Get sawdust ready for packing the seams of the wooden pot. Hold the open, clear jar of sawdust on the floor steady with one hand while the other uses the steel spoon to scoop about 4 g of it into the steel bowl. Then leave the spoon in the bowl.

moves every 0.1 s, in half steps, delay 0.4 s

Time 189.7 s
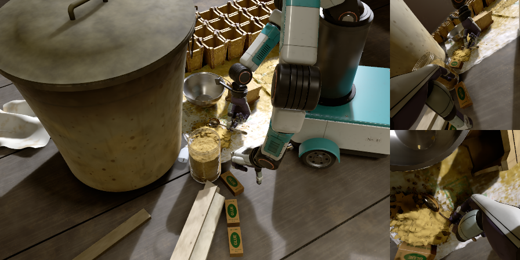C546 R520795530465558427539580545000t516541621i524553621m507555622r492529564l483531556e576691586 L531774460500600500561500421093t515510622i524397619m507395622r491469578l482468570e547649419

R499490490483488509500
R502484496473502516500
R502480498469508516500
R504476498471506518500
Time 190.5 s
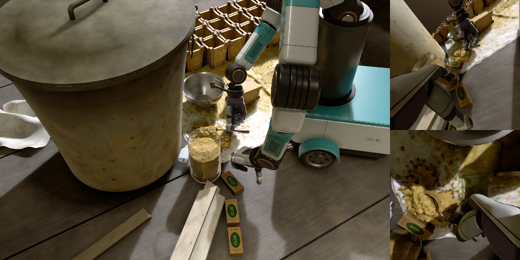C546 R520792523482541411517591538000t516541621i524554621m507555622r492529564l483531556e571691590 L531774460500600500561500421093t515510622i524397619m507395622r491469578l482468570e548649418

R512448505487498515500
R508466501491498511500
R504484500 L500500500
R504494500
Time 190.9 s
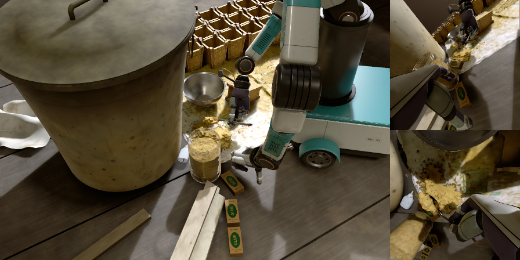C546 R522781524476523406504597523000t516541621i524554621m507555622r492529564l483531556e583690600 L531774460500600500561500421093t515510622i524397619m507395622r491469578l482468570e548649418

hold
hold
R500500500
hold
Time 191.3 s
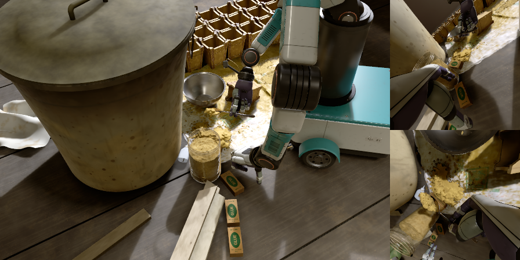C546 R523771525475512404494599514000t516541621i524554621m506554622r492529564l483531556e588689606 L531774460500600500561500421093t515510622i524397619m507395622r491469578l482468570e547649418

L502498498
R500498498
hold
hold
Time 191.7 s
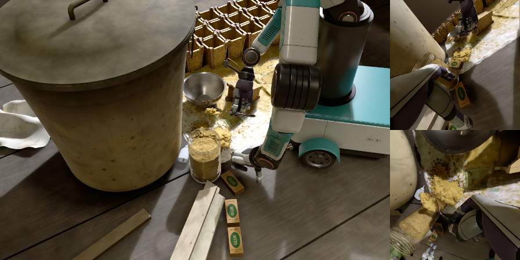C546 R524770525475512404494599514000t516541621i524554621m506554622r492529564l483531556e589689606 L531774460500600500561500421093t515510622i524397619m507395622r491469578l482468570e547649419

hold
hold
hold
hold
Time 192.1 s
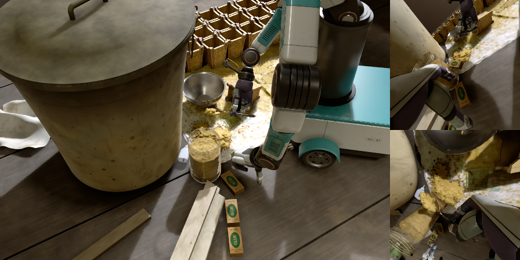C546 R524770525475512404494599514000t516541621i524554621m506554622r492529564l483531556e588689606 L531774460500600500561500421093t515510622i524397619m507395622r491469578l482468570e547648418

hold
R500498498
R499488484
R498476466
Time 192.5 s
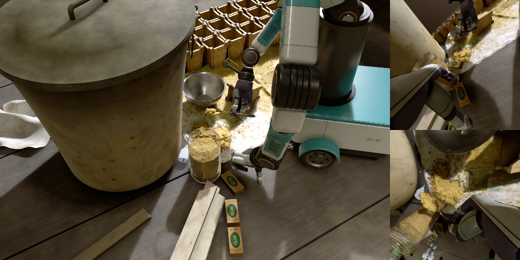C546 R524770525475512404494599514000t516541621i524554621m506554622r492529564l483531556e588689606 L531774459500600500561500421093t515510622i524397619m507395622r491469578l482468570e547648418

R496464448500498498500
R495454434
R493450428502498498500
R491448428502498498500 L498500500
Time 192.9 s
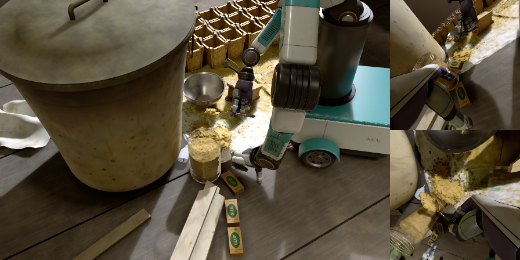C546 R523770524475512404494599514000t516541621i524554621m506554622r492529564l483531556e589689605 L531774460500600500561500421093t515510622i524397619m507395622r491469578l482468570e547648418

R491450430500498494500e497504454
R491456428497498490500
R489462429495498484500 L500498500
R487466431492500476500
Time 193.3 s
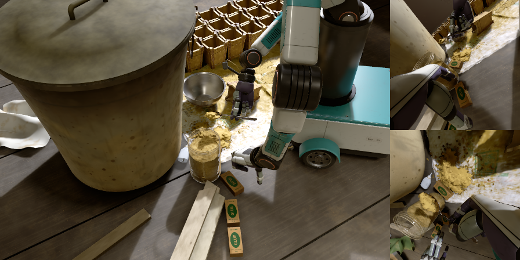C546 R523761510477513404495599514000t516541621i524554621m506554622r492529564l483531556e592690596 L531774460500600500561500421093t515510622i524397619m507395622r491469578l482468570e548648418

R487470433490500471500e457502455
R487474433490500469500e438502470
R484478439490500467500e426500481
R484482451490502467500e427496487
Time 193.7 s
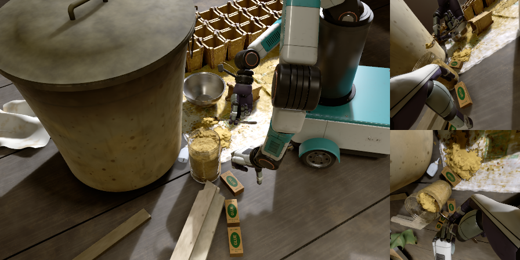C546 R521751494479513403503599513000t516541621i524554621m506554622r492529564l483531556e590690585 L531774460500600500561500421093t515510622i524397619m507395622r491469578l482468570e547648418

R484488471488504469500e440496498
R485492491486508469500e454496507
R484494501486508469500e463496511 L500500500
R484494503486508471500e465496509
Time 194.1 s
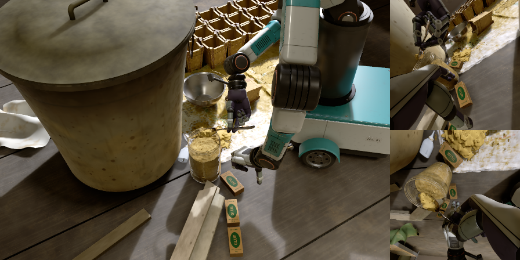C546 R517745480481510402527596505000t516541621i524554621m506554622r492529564l483531556e578690578 L531774459500600500561500421093t515510622i524397619m507395622r491469578l482468570e547648418

R484496503486510471500e467496508
R484496503486510469500e470494506
R484496505486510469500e472494502
R484494503486510471500e474494502
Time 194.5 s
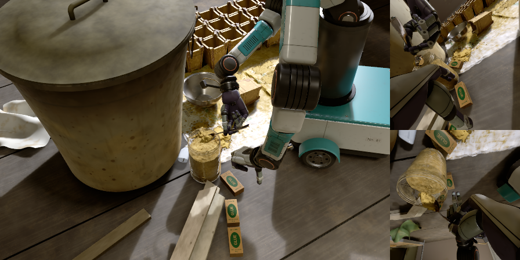C546 R514743476478505403549587494000t516541621i524554621m506554622r492529564l483531556e567689578 L531774460500600500561500421093t515510622i524397619m507395622r491469578l482468570e547648418

R484494503486510471500e474494500
R484496503486510469500e476494498
R484496505486508469500e478494496
R486496505486508471500e480494495
